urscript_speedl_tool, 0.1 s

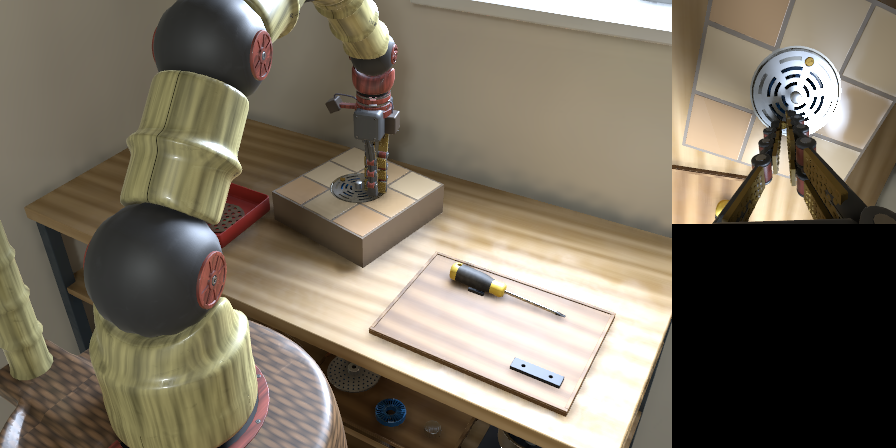R 50 756 1208, 0 100 0, 35 0 94, 6. Base. Camera 849, -2 57 82, 100 3 0

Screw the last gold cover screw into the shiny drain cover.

speedl(in_tool([0.002, 0.000, -0.016, 0.00, 0.00, 0.00]), a=5)
rq_move(178)
set_base([0.000, 0.000, 0.00])
